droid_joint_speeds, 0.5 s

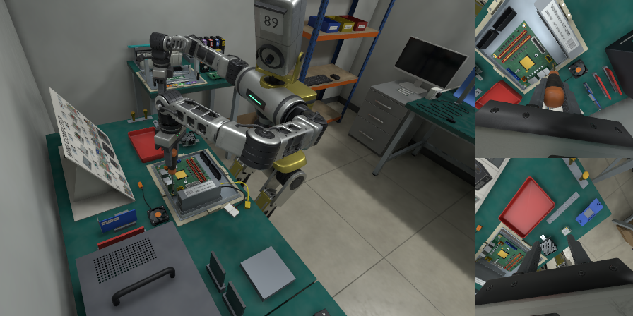R joints 97 77 -76 120 -78 107 74, 341 -330 220, 0 0 -100, -50 -87 0, 52. L joints 104 20 -95 90 103 -90 -161, 449 44 189, 0 0 -100, 77 64 0, 28. Torso joints 370. Base. Camera 677 675 777, -47 -60 -64, -84 52 13

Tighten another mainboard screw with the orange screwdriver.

[0.00, 0.00, 0.00, 0.00, 0.00, 0.00, 0.00, 0.53, 0.07, -0.02, -0.04, -0.03, 0.06, 0.00, 0.91, 0.83, 0.001, 0.000, 0.000, 0.000]
